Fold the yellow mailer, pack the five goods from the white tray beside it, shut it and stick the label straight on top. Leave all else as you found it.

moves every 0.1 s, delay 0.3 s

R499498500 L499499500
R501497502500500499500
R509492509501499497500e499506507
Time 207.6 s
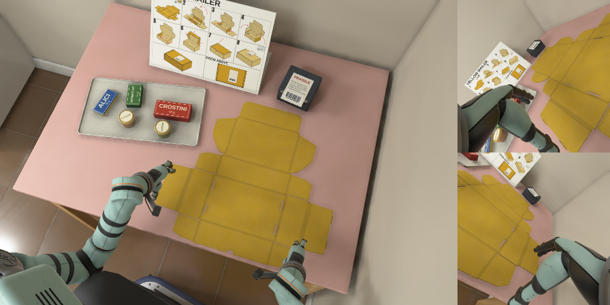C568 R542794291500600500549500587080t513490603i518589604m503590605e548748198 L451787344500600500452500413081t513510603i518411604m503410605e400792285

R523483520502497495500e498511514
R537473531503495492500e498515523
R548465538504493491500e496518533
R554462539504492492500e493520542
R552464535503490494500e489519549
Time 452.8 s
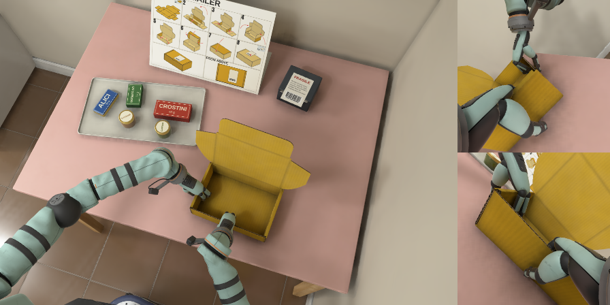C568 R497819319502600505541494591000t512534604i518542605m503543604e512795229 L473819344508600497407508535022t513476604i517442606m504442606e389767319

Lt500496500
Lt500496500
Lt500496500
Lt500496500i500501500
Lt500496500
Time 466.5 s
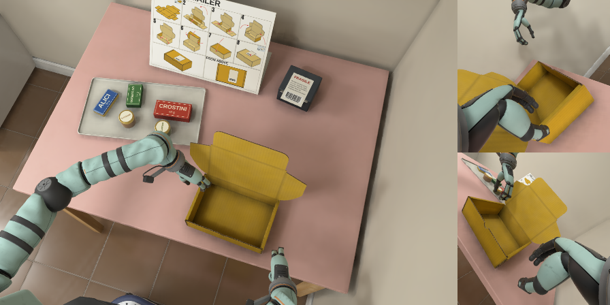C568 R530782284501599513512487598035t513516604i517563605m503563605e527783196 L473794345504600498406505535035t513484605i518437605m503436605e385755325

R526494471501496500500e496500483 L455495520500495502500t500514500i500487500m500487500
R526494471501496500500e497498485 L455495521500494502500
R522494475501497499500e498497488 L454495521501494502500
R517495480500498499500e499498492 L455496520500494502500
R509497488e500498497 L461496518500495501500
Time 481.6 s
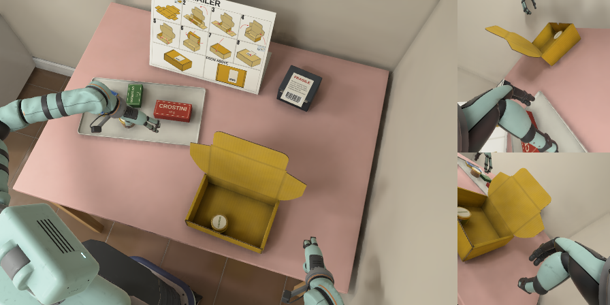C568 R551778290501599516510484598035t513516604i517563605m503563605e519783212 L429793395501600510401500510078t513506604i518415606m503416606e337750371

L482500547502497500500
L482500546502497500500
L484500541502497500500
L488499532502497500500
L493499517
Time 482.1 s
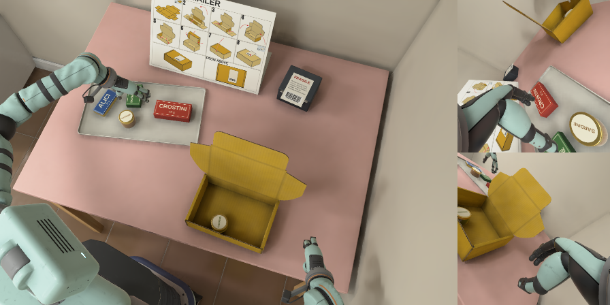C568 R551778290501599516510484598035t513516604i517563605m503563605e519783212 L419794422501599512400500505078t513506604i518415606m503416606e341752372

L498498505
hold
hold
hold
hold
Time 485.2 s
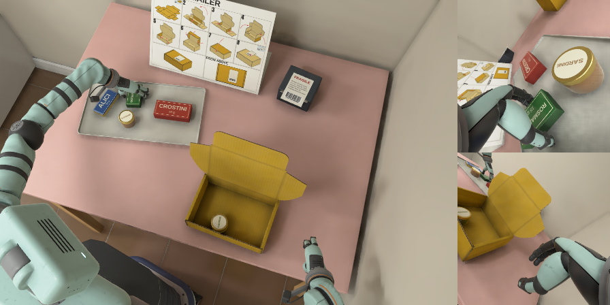C568 R551778290501599516510484598035t513516604i517563605m503563605e519783212 L414819436500599514400500501060t513496605i518423606m503424606e355764371

L499499499i500505500m501502499
Lt500491499i500502499m501504498
Lt501480497i499505499m500506498
Lt502474495i499510498m500507498
Lt501477496i499511499m500508499
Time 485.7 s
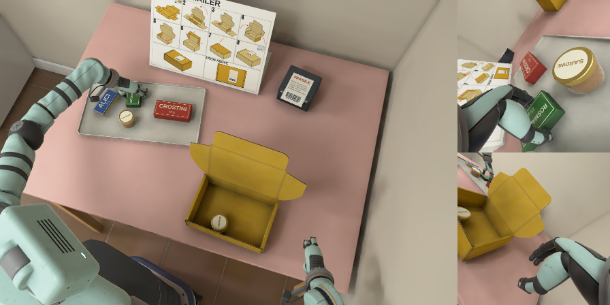C568 R551778290501599516510484598035t513516604i517563605m503563605e519783212 L414819436500599514400500501048t513493605i518433606m503432606e355764371

Lt501477495i500514498m500511498
hold
hold
L499485499
L499470499
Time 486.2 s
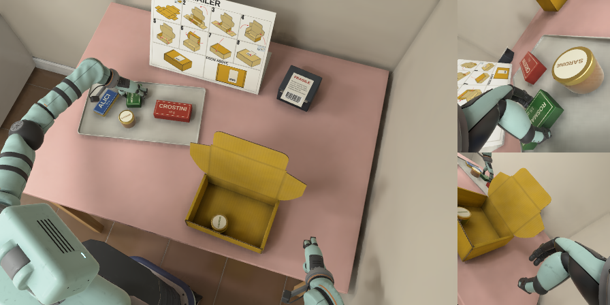C568 R551778290501599516510484598035t513516604i517563605m503563605e519783212 L414819436500599514400500501044t513488604i518432605m503432605e355764371

L500462496
L502460492500501500500
L507468478500502500500e482485501
L512479463500502500500e476489498
L515489454499502500500e479495497
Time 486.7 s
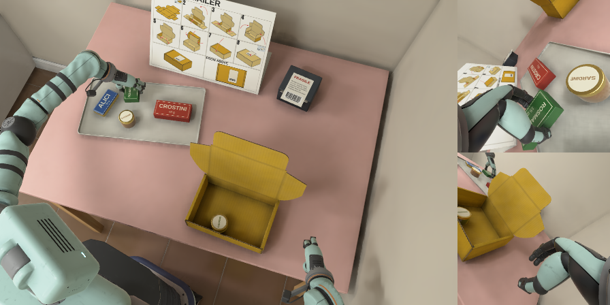C568 R551778290501599516510484598035t513516604i517563605m503563605e519783212 L415807435500599514400500501044t514488604i518432605m503432605e351760372

L517494450499503499500e483497497
L518496449499504499500
L518495450499504500500
L517495450499503500500
L517496449499503499500
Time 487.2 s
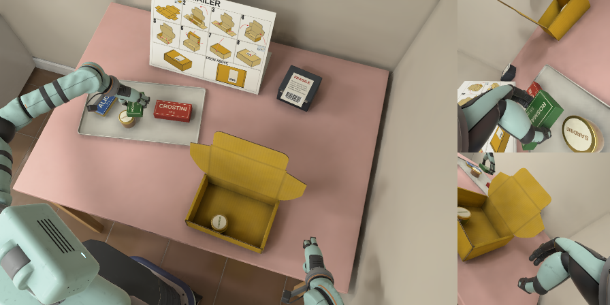C568 R550778290501599516510484598035t513516604i517563605m503563605e519783212 L422799414501599515400500505044t514488604i518432605m503432605e339754371

L518495449499503499500
L518495450499503500500
L518496450499504500500t500478496m501511498
L518496450499504500500
L517495450500503500500
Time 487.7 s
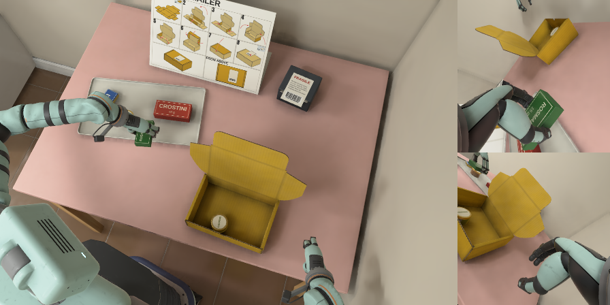C568 R551778290501599516510484598035t513516604i517563605m503563605e519783212 L432797386501599515401500511044t514488604i518432605m503432605e336753370

L518495451500503499500
L521495453499504499500
L526496456499504500500
L534498462499504500500
L541499470500504500500
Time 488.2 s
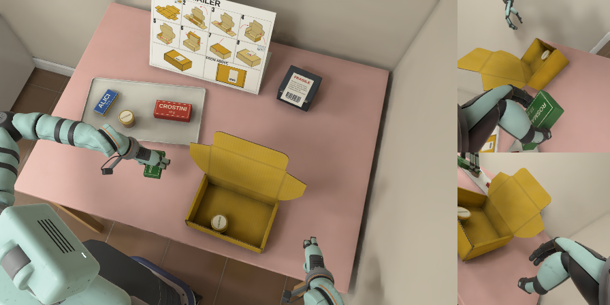C568 R551778290501599516510484598035t513516604i517563605m503563605e519783212 L443796359503599515401500517044t513489604i518433605m503433606e345754372

L546499479500505499500
L548500486500505499500
L549501489500505499500
L550500490500504499500
L550500490500504499500
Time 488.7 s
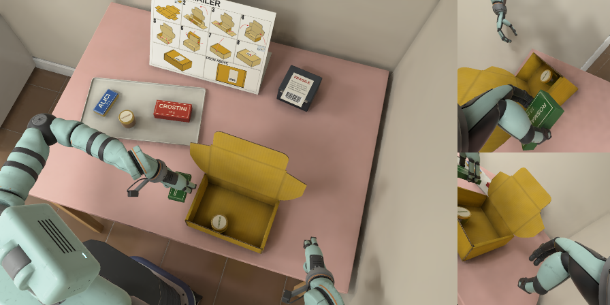C568 R551778290501599516510484598035t513516604i517563605m503563605e519783212 L465796343503599514403499525044t513489605i518433605m503433606e371757372

L549500490500504499500
L543500492500504498500
L534500494500503498500
L518499497501502498500
hold
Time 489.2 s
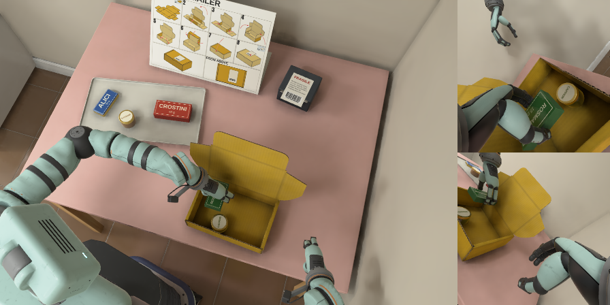C568 R551778290501599516510484598035t513516604i517563605m503563605e519783212 L492797337503599513406499533044t513489605i518433605m503433606e397757363

L499498501500500499500
hold
hold
hold
hold
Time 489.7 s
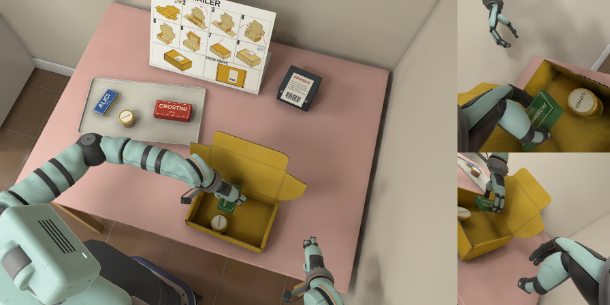C568 R551778290501599516510484598035t513516604i517563605m503563605e519783212 L499797336505599513406500535044t513489605i518433605m503433606e405757357

Lt502476495m500510498
hold
hold
L498510500
L498522500
L499527500
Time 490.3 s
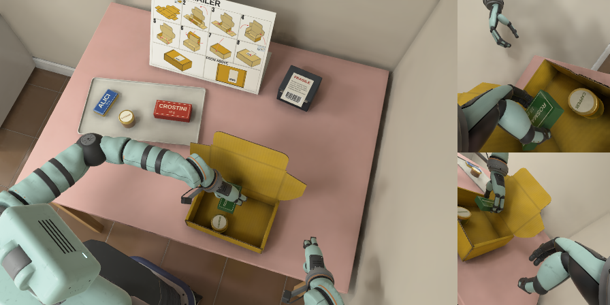C568 R551778290501599516510484598035t513516604i517563605m503563605e519783212 L499797336505599513406500535044t513489604i518433605m503433606e405757357

L499528500
L498527499
L498525499
L499521500
L499515500
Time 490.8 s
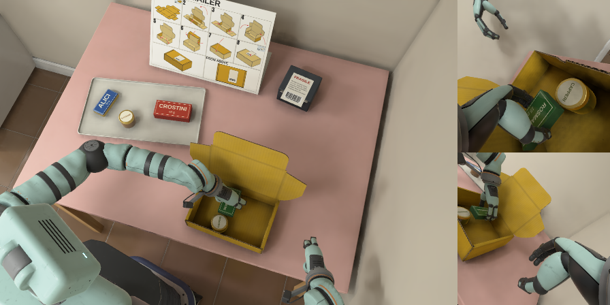C568 R551778290501599516510484598035t513516604i517563605m503563605e519783212 L499811336505599513406500535044t513489604i518433605m503433606e405763355

L498507499
hold
hold
hold
Lt500488498i500506499m500505499
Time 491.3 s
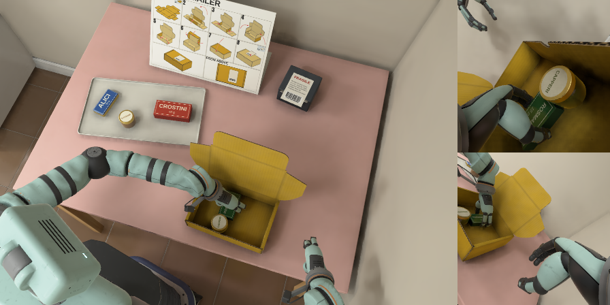C568 R551778290501599516510484598035t513516604i517563605m503563605e519783212 L499820336505599513406500535044t513489604i518433605m503433606e404769353

Lt500499500i500501500m500501500
Lt500501500i500499500m500499500
Lt500501500i500498500m500498500
Lt500501500i500498500m500498500
Lt500502500i500497500m500497500
Lt500504500i500496500m500497500
Lt500502500i500498500
hold
Lt500499500
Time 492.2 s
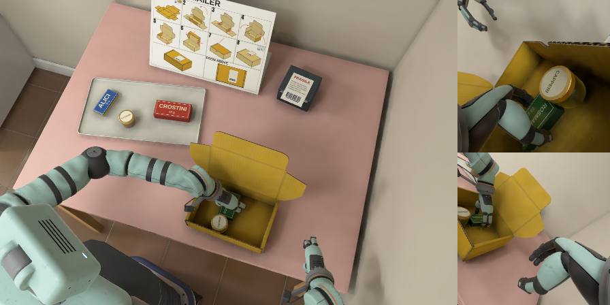C568 R551778290501599516510484598035t513516604i517563605m503563605e519783212 L499819336505599513406500535051t513493604i518429605m503429606e404769353

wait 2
L499485500
L499472500
L499466499
L498465499
L498463500
L499465500
